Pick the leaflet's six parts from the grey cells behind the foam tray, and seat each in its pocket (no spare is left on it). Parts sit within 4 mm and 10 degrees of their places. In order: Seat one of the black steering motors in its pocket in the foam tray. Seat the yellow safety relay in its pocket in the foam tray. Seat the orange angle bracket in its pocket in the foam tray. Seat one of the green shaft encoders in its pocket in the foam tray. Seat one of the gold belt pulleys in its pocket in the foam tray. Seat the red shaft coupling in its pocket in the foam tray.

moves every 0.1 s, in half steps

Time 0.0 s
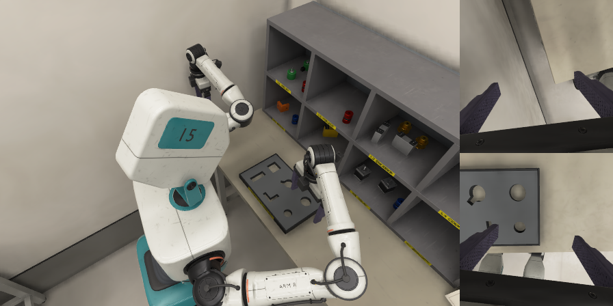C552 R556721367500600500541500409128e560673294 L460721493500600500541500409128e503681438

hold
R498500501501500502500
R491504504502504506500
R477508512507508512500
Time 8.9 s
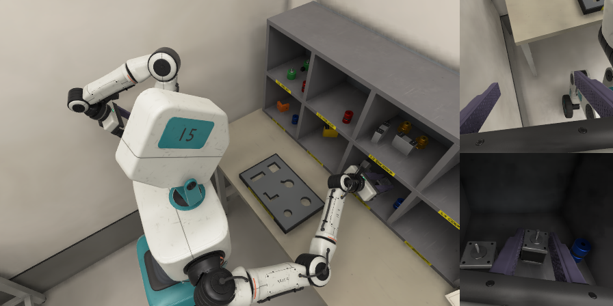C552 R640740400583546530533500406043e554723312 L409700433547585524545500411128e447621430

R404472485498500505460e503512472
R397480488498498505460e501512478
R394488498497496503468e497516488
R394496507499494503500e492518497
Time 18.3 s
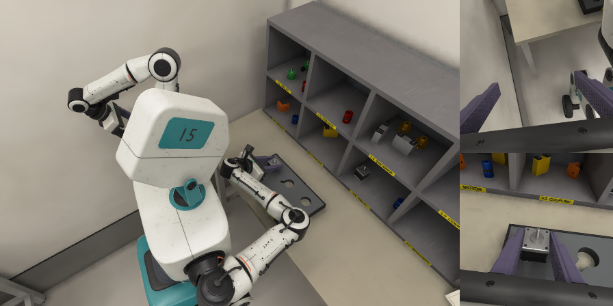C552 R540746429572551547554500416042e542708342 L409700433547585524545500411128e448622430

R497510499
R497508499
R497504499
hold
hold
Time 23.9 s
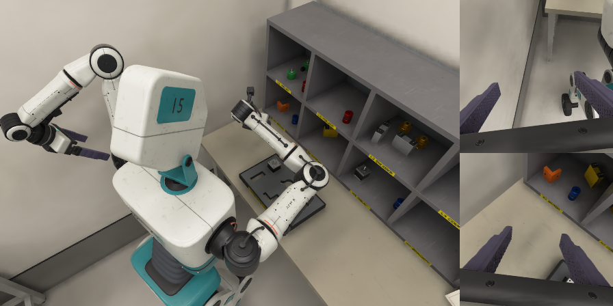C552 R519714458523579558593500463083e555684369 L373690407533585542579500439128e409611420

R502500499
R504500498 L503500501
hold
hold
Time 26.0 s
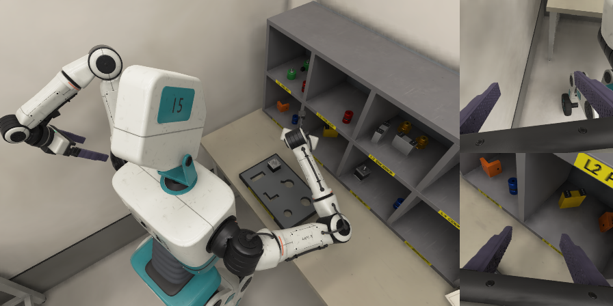C552 R566726445528572563591500459083e571709339 L372690406532585542580500439128e409612420

R533512516509502496500
R550520524513504494500
R564522533515506494500
R573524538518506492500
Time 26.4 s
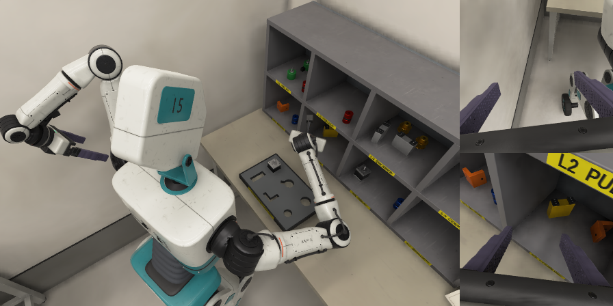C552 R577730450533566568590500456083e571713336 L372690406532585542580500439128e409612420

R577522541520506491500
R574518540518506490500
R567510539516504491500
R553502532515504494500
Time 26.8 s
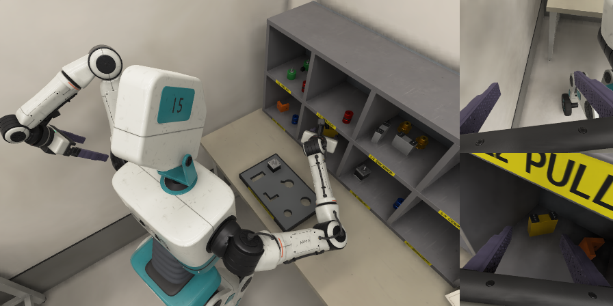C552 R595735460540553575588500453083e569716336 L372690406532585542580500439128e409612420

R540494522511502495500e500496504
R523492512
hold
hold
hold
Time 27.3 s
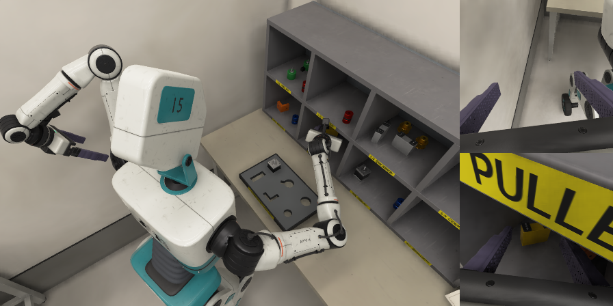C552 R599733462541550576588500452083e569715337 L372690406532585542580500439128e409611420

R508516518
R518532536
R522538547500498500500
R525538548
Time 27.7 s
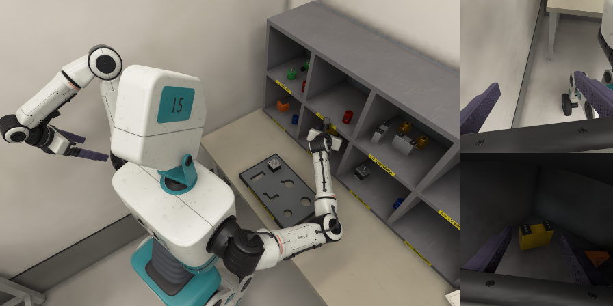C552 R602739469541550576588500453083e566716343 L372690406532585542580500439128e409611420

R521532539
R515524529
R507512517
hold
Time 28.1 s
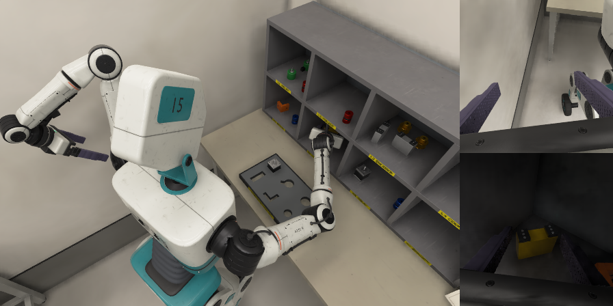C552 R606745475541550576588500453083e563715350 L372690406532585542580500439128e409611420

hold
R500500500500500500460
R500502500500500500460
R500500500500500500460
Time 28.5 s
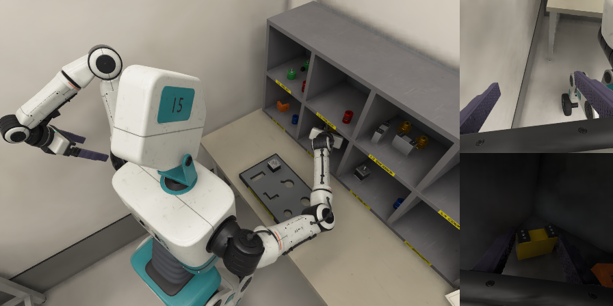C552 R606745475541550576588500453068e563715350 L372690406532585542580500439128e409611420

R500500500500500500460
R500500500500500500490
R500500500500500500490
R500500500500500500490
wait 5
R500494500
R497490499
R486488487500496500500
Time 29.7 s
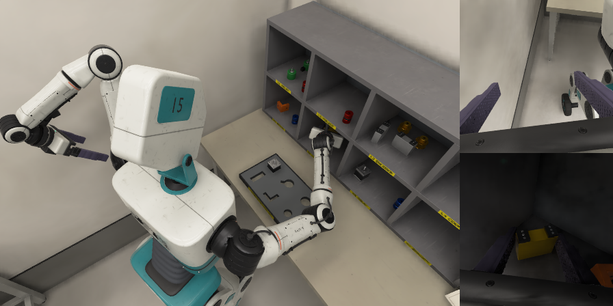C552 R605744475541550576588500453067e563715350 L372690406532585542580500439128e409611420

R470490471498490501500
R449484457496484502500
R430474448496478502500e534496433
R419470443498474501500
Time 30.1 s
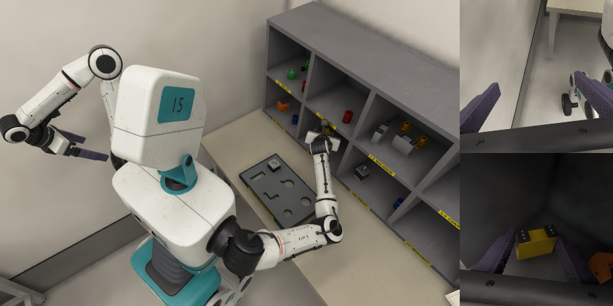C552 R594740467532551580593500463067e568716338 L372690406532585542580500439128e409611420

R415472443498474501500
R409472446498474501500
R408472448500474500500
R407474451503476501500
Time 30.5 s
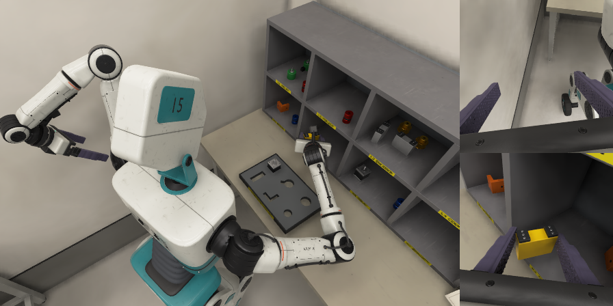C552 R577734456518552583598499479067e573715325 L372690406532585542580500439128e409611420

R406474453503478501500
R404476454503478501500
R404474454503478501500e508490468
R406474453504478500500e507490471
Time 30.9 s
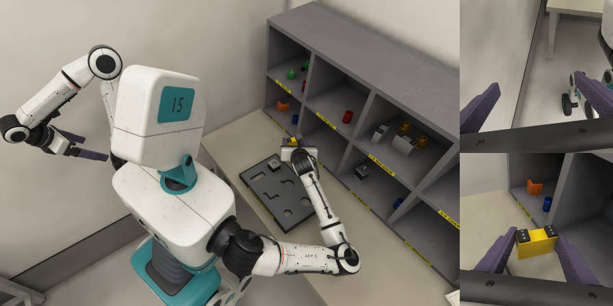C552 R554728444502550587600500498067e574714317 L372690406532585542580500439128e409611420

R404478454504478500500e504494474
R401484453503478501500
R403492452503480501500
R412512448503482501500
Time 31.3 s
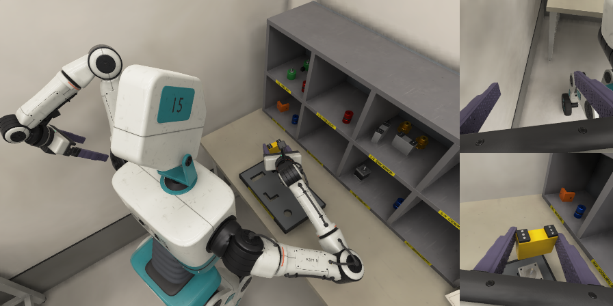C552 R532724434489547587599499513067e574714312 L372690406532585542580500439128e409611420

R424534446500486500500
R445552443498490501500
R465560445496494500500
R480554454
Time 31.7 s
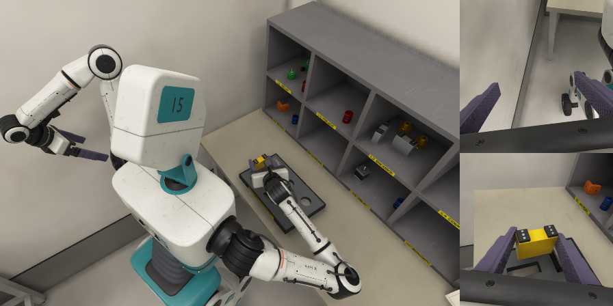C552 R519735422482548586598500521067e571719303 L372690406532585542580500439128e409611420

R490540467497500499500
R497522482
hold
hold
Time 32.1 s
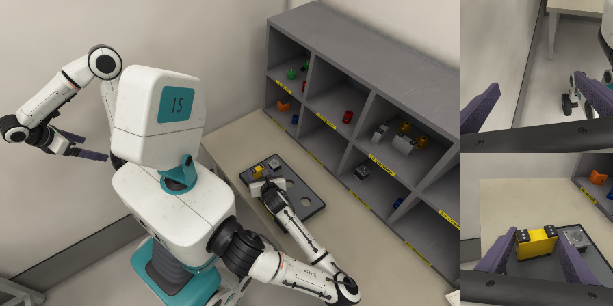C552 R518740417482549585598499521067e570720298 L372690406532585542580500439128e409611420

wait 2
R500500500
R499504503
R500510504
R501512502
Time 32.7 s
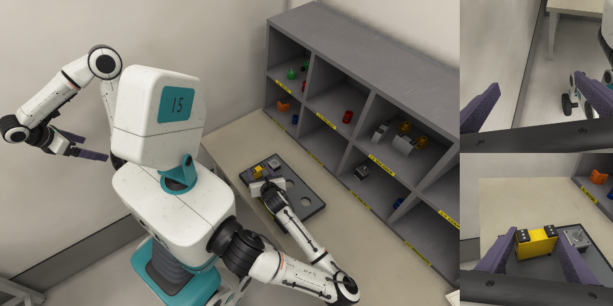C552 R518742418482550585598499521067e570720298 L372690406532585542580500439128e409611420

R500510500
R500510500498500501500
R500510500
R500512500
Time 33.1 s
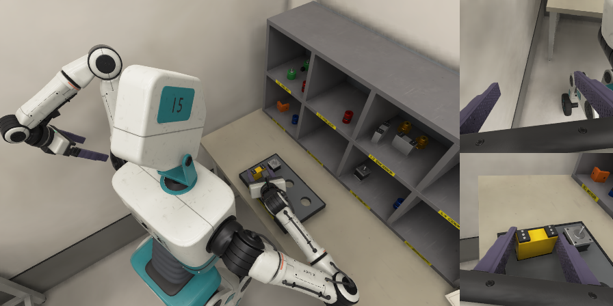C552 R518743418482550585598499521067e569721298 L372690406532585542580500439128e409611420

R500516500
R501510502
R500510500
R498510501
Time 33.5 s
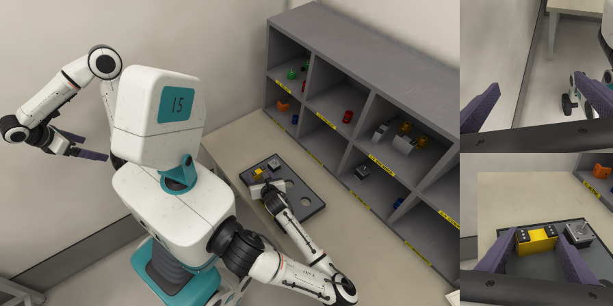C552 R518746418482550585598500521067e568722297 L372690406532585542580500439128e409611420

R497510499
hold
R500504500
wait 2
R500500500500500500500
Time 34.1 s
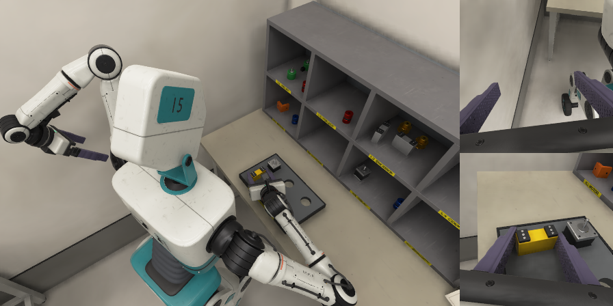C552 R518747418482550585598500521067e568722296 L372690406532585542580500439128e409611420

hold
hold
hold
R500500500500500500523
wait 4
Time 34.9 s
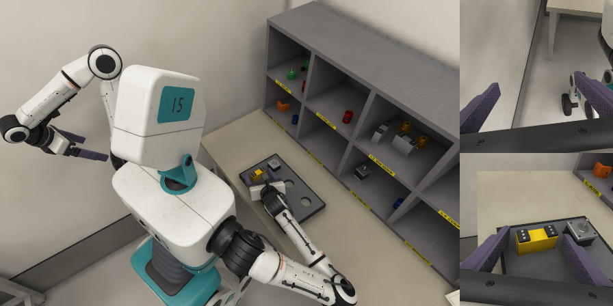C552 R518747418482550585598500521090e568722296 L372690406532585542580500439128e409611420

hold
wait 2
R500482500
R501462502
R504450505
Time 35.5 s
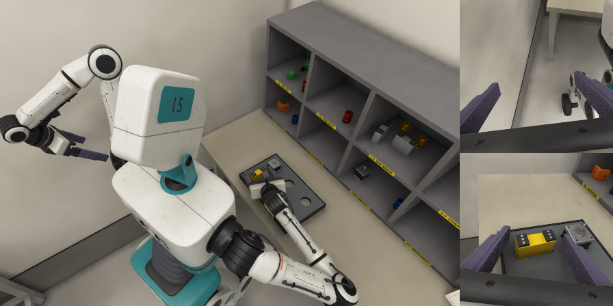C552 R518743418482550585598500521090e569721298 L372690406532585542580500439128e409611420

R512448508500504500500
R537456519498516501500
R562466532497528499478
R574476540499536498500
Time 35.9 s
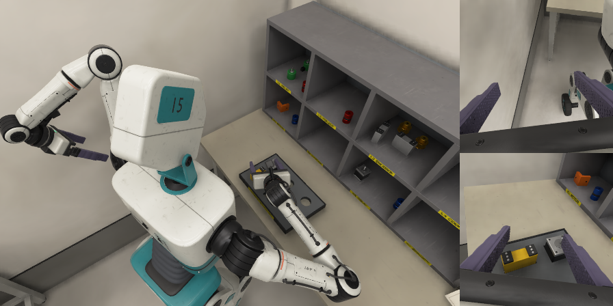C552 R526733422492551586600500509090e571719304 L372690406532585542580500439128e409611420

R575484542500538500500
R575486544500538500500
R574486546500538500500
R571484548502538499500e490508568
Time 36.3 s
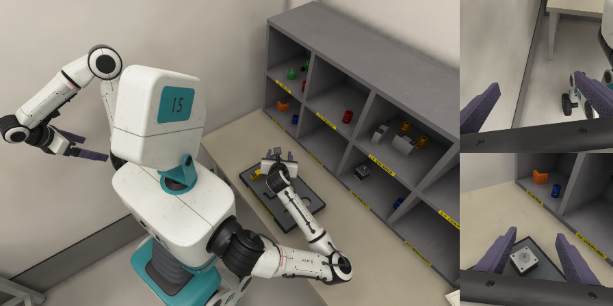C552 R543730432517551584598501480068e569723316 L372690406532585542580500439128e409611420

R570486546501538497500
R570488546499538498500
R569490544500538500500
R570496542502538499500
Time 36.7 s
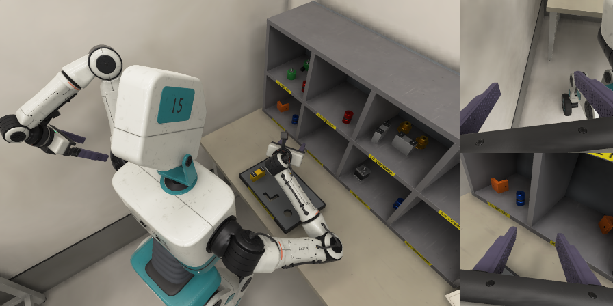C552 R559727442541551576588500453068e566724332 L372690406532585542580500439128e409612420

R570502537502538499500
R571506533500536500500
R571510528499536498500e482488549
R573514523499538498500
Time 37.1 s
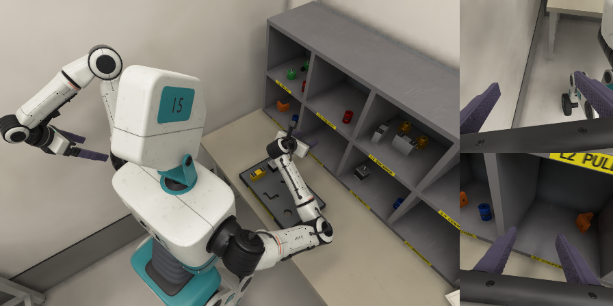C552 R575728449560551561571500430068e562723344 L372690406532585542580500439128e409611420

R571518517500538500500
R569520514502536499500
R569520507501536497500
R568518501501536497500
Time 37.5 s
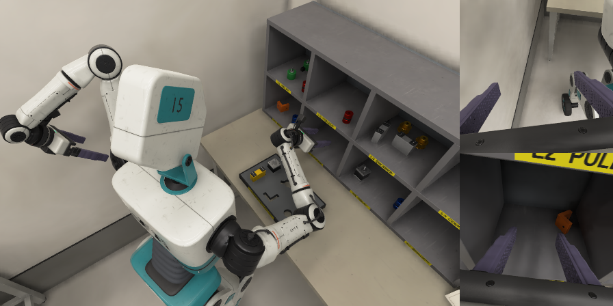C552 R589732452574551544551500414068e556721354 L372690406532585542580500439128e409611420

R567516495500536500500
R566510487500536500500
R561504485502532499500
R551498487502526499500
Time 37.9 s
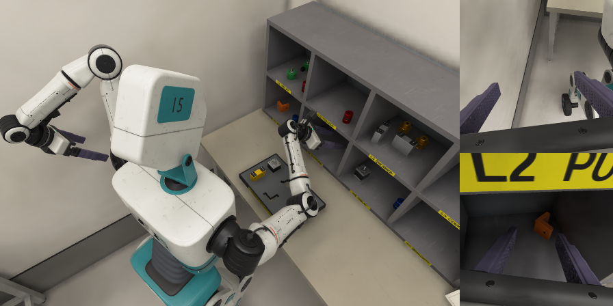C552 R605735449584550519522500403068e552716363 L372690406532585542580500439128e409611420

R538496492500518500500
R520496496500510500500
hold
hold
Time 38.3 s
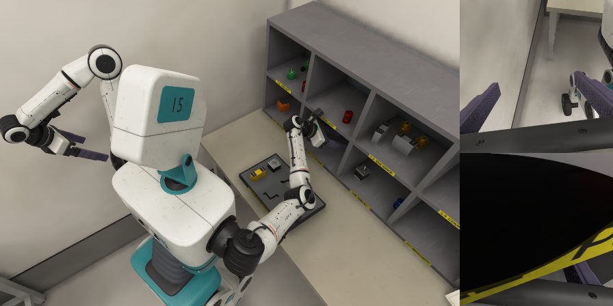C552 R610734448586550512513500401068e550713366 L372690406532585542580500439128e409611420

hold
R520518507500506500500
R539534509500514500500
R543538510500514500500
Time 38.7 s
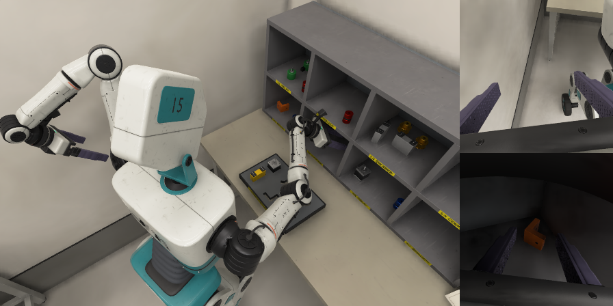C552 R616739449586550506506500400068e547710370 L372690406532585542580500439128e409611420

R543538510500510500500
R537532506500506500500
R528524503500502500500
R517514504
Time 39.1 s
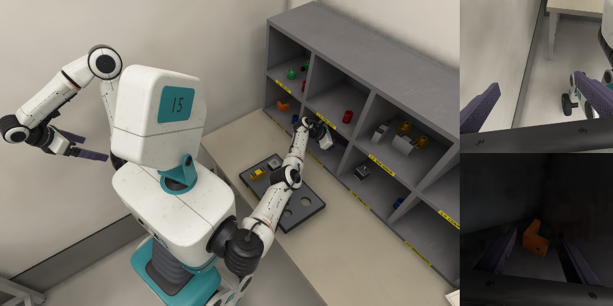C552 R623745450587550501502500400068e539702379 L372690406532585542580500440128e409611420

hold
hold
R500500500500500500460
R500500500500500500460
R500500500500500500460
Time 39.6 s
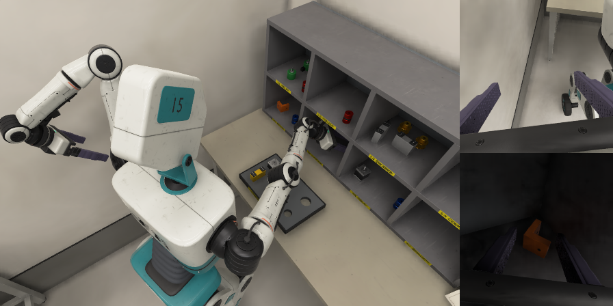C552 R623745450587550502502500400068e537700380 L372690406532585542580500439128e409611420

hold
hold
R500500500500500500460
R500500500500500500490
R500500500500500500490
R500500500500500500490
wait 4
R500496500
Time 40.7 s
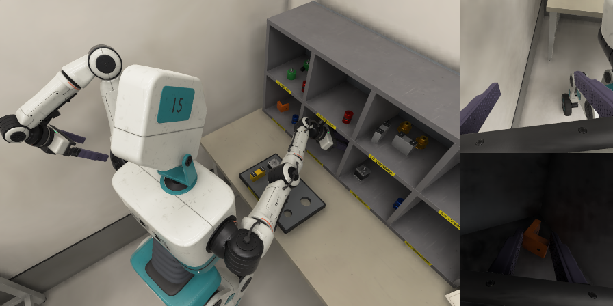C552 R623745450587550502502500400045e537700380 L372690406532585542580500439128e409611420

R498492501
R496494506500494500500
R490500511500486500500
R483498512501480502500
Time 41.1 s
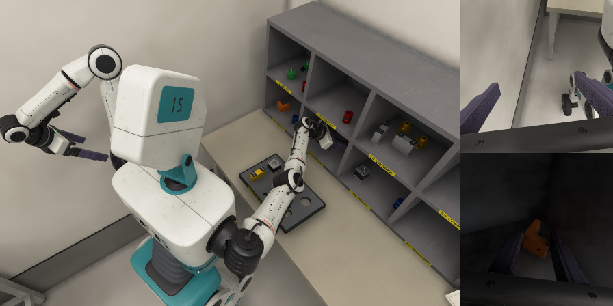C552 R622745451586550506507500400045e542705375 L372690406532585542580500439128e409611420

R477490517501476502500
R467486521498470501500e541532454
R460486524498464501500e540528452
R456488523499464503500e534526453
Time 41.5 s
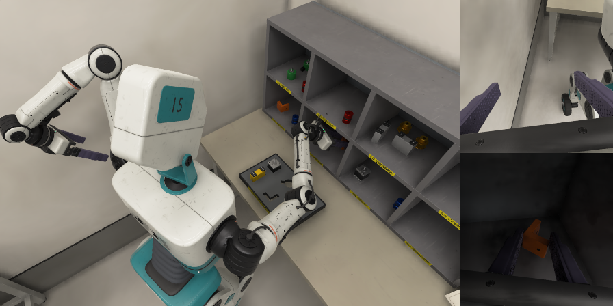C552 R616742455583551522526499404045e552714364 L372690406532585542580500439128e409611420

R453488522499464503500
R451488517499462503500
R452486510499462503500
R456484499499462503500
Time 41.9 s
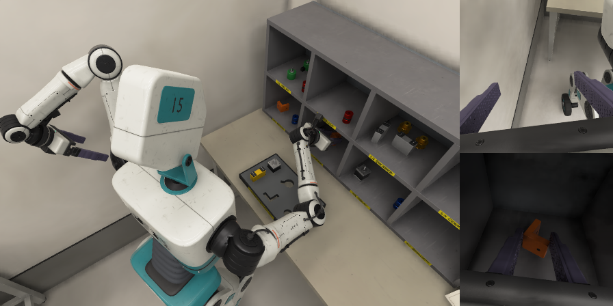C552 R604740459570554547556499417045e558719354 L372690406532585542580500439128e409611420

R457480490499462503500
R459478481499462503500
R463478475498462501500e539496433
R465476469500464500500e538488431
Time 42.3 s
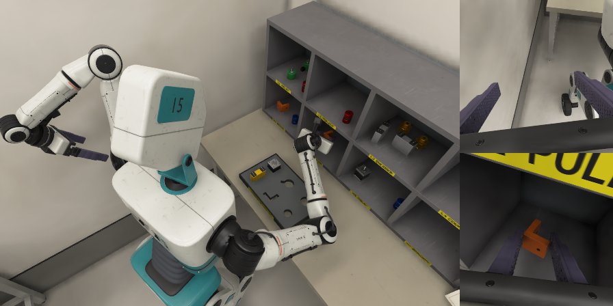C552 R595735456553555565578499437045e565720340 L372690406532585542580500439128e409612420

R463476464501464502500
R464476461499462503500
R464478461498462501500
R461478460500462500500
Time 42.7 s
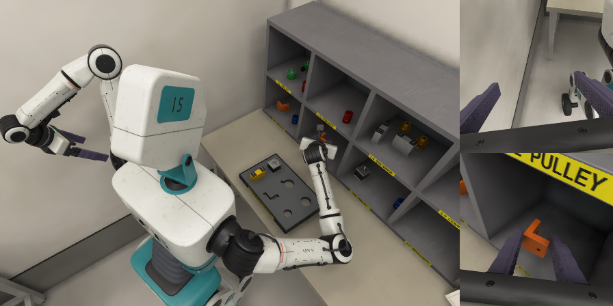C552 R586730447532555577592499462045e572717325 L372690406532585542580500439128e409611420

R460482458503462501500
R456486458503462501500
R452488460503462501500
R449492459501462502500
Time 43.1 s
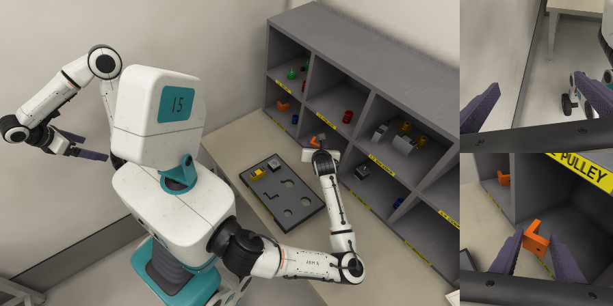C552 R576727438509554584600499490045e575712310 L372690406532585542580500439128e409611420

R445496458501462502500
R440500456503462501500
R437504455503462501500
R435508454500462500500
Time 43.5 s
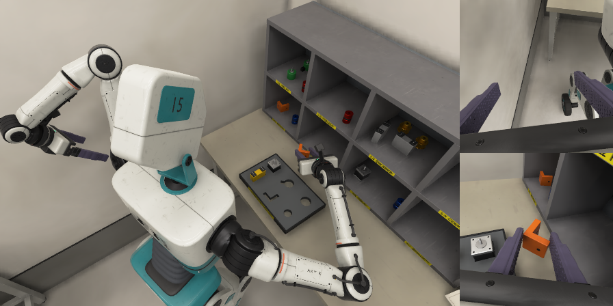C552 R562727428484553583598500519045e575709299 L372690406532585542580500439128e409611420

R436512452500462500500
R438514448501462502500
R441516445501462502500
R447518442501462502500
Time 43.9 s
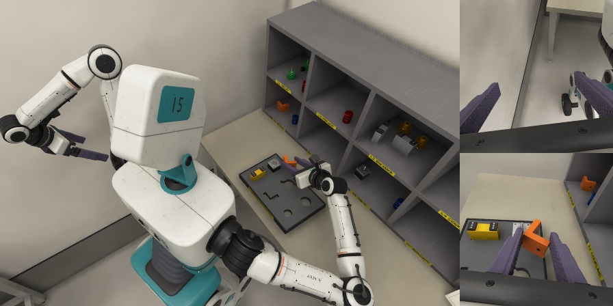C552 R549730418463553576590500544045e573709292 L372690406532585542580500439128e409611420

R450520439501462502500
R455524437501462502500
R459528435501464502500
R464530437501464502500e495500483
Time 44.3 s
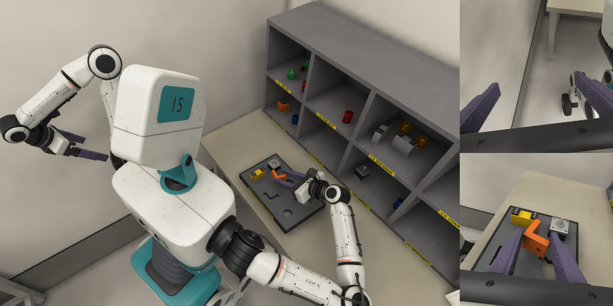C552 R537736403440552561572500570045e571710287 L372690406532585542580500439128e409611420

R469528439501466502500
R478522449501472502500
R484518463501480502500
R491510480501488502500
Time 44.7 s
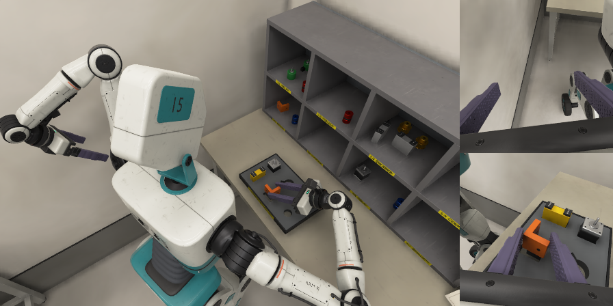C552 R532741392428550548555500583045e570710285 L372690406532585542580500439128e409611420

hold
hold
hold
hold
R500504500
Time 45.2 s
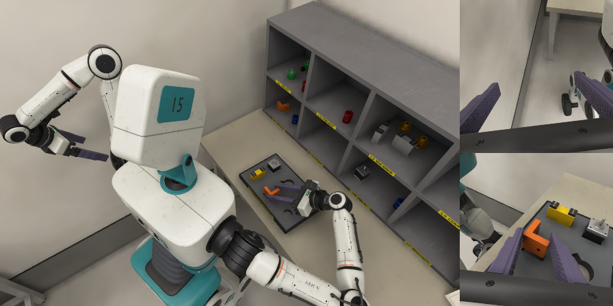C552 R531741391427550546553500585045e570711285 L372690406532585542580500439128e409611420

R500508500
R500510500
R500512500
R500512500
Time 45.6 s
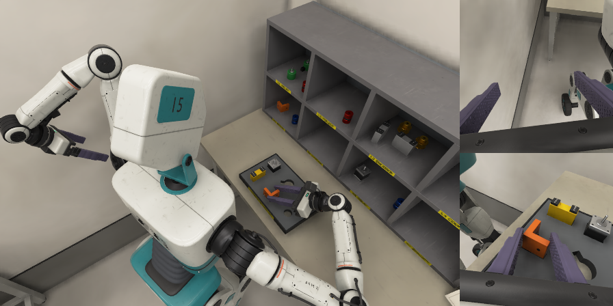C552 R531744391427550546553500585045e570711285 L372690406532585542580500439128e409611420

R500510500
R500510500
R500512500
R500512500
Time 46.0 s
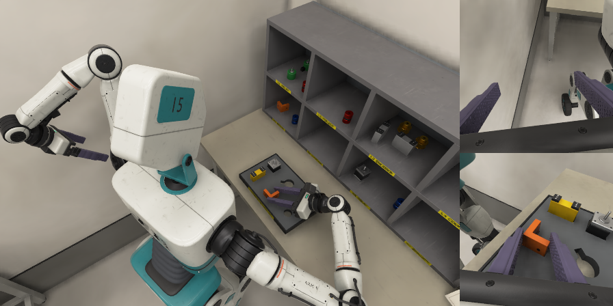C552 R531746391427550546553500585045e570712285 L372690406532585542580500439128e409611420

R500510500
R500510500
R500508500
R500504500
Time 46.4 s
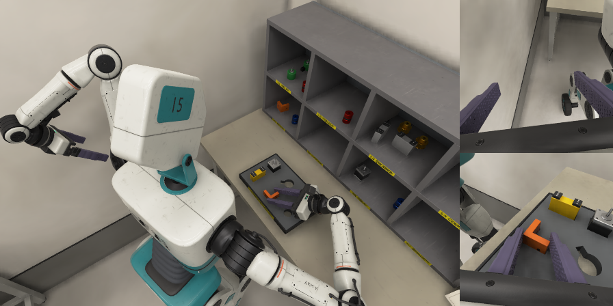C552 R531748391427550546553500585045e569713285 L372690406532585542580500439128e409611420

hold
hold
R500500500
hold
hold
hold
R500500500500500500523
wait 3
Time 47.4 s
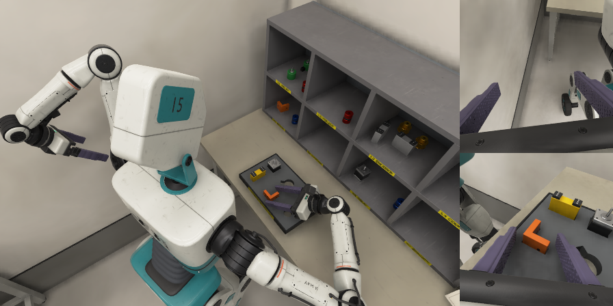C552 R531748391427550546553500584068e569713285 L372690406532585542580500439128e409611420

hold
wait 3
R500482500
R501462502497502499500
R505444511497512497500
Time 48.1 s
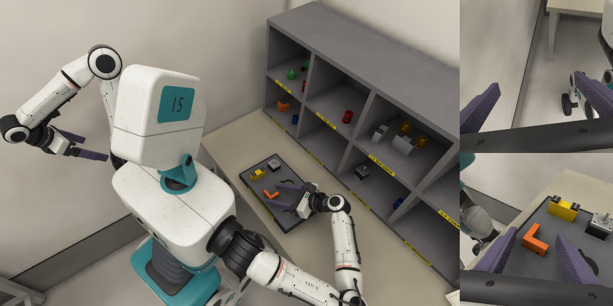C552 R531744391427550546554501584068e570712285 L372690406532585542580500439128e409611420

R510436524498524494500
R517438545498530494500
R523442564497534497492
R528446575497536497500
